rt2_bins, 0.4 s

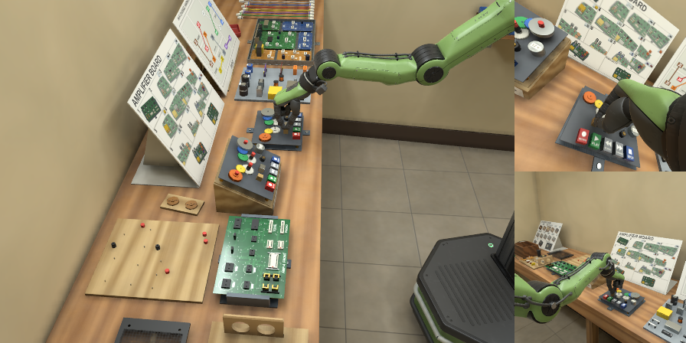R 708 -269 52, 4 7 -100, 93 -38 1, 0, tips 15 41 123, 16 53 125, 7 45 63, -10 42 56. Base. Camera 974 922 894, -11 -76 -64, -99 17 -2

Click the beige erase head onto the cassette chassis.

0 128 129 125 128 128 128 255 128 128 128 128 128 128 128 128 128 128 128 128 128 128 128
